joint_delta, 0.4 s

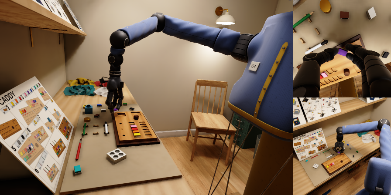R joints 108 38 -119 102 -70 9 -94, 782 -246 893, 2 0 -100, -41 -91 0, 20, tips 0 -22 176, 15 18 176, -15 23 178. Torso joints 659. Base. Camera 740 645 1237, -15 -94 -30, -99 13 8

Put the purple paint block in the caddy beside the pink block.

R502431510577462496923485t500504499i500501500m500495499 B500500500
